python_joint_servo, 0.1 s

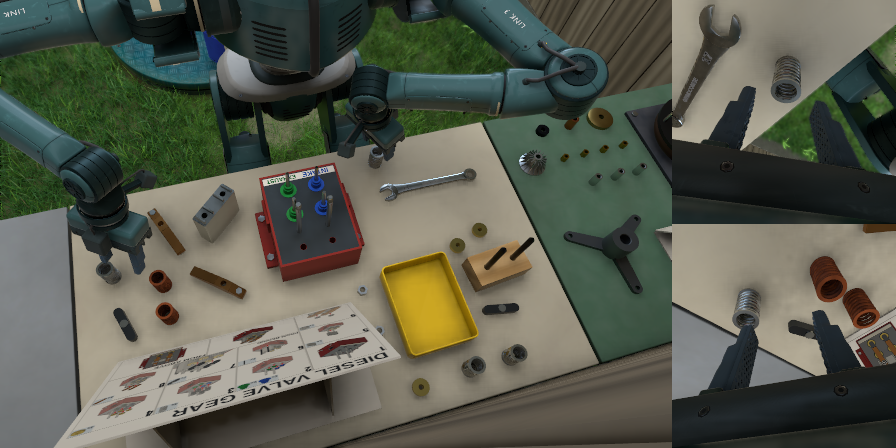R joints 86 91 -99 133 -114 78 -100, 335 -384 90, 20 -15 -97, 57 82 -1, 52. L joints 89 26 -108 140 -94 88 50, 205 124 73, -10 24 -97, -91 -42 -1, 52. Torso joints 394. Base. Camera 711 -156 881, -40 16 -90, 28 96 5
right.servo_j([1.503, 1.590, -1.733, 2.326, -1.987, 1.365, -1.742])
right.gripper.move(0.052)
left.servo_j([1.556, 0.448, -1.892, 2.445, -1.636, 1.544, 0.866])
left.gripper.move(0.052)
torso.move(0.394)
base.move(0.000, 0.000, 0.000)

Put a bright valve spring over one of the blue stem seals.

right.servo_j([1.453, 1.725, -1.751, 2.288, -2.011, 1.266, -1.861])
